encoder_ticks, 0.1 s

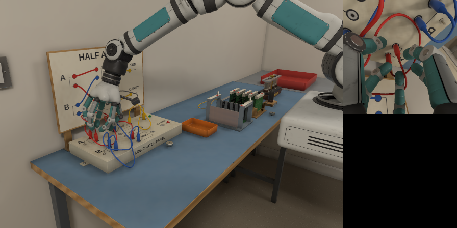R joints -23 51 71 22 45 -63, 703 344 100, 12 34 -93, 29 89 36, 52, tips 0 -47 147, 21 -7 147, 17 23 147, -16 21 146, -21 -7 147. Torso joints 714. Base. Camera 28 830 440, 56 -75 -35, -80 -61 1
1788,2631,2859,2298,2558,1334,52,0,-47,147,21,-7,147,17,23,147,-16,21,146,-21,-7,147,714,0,0,2048

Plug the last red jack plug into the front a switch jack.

1788,2606,2857,2288,2584,1347,53,0,-47,147,21,-7,147,17,23,147,-17,23,147,-21,-7,147,714,0,0,2048
